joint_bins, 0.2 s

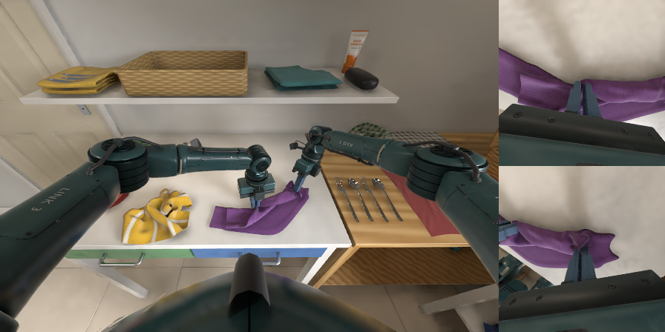R joints 78 25 -99 51 -71 79 -23, 544 -180 853, -24 24 -94, 67 -66 -34, 3. L joints 79 5 -103 71 83 -73 82, 479 -21 845, 1 1 -100, 23 -97 0, 6. Torso joints 434. Base. Head 0 43. Camera 112 0 1367, 73 0 -68, 0 -100 0

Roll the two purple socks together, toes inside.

128 128 128 128 128 128 128 1 128 128 128 128 128 128 128 13 128 128 128 128 128 128
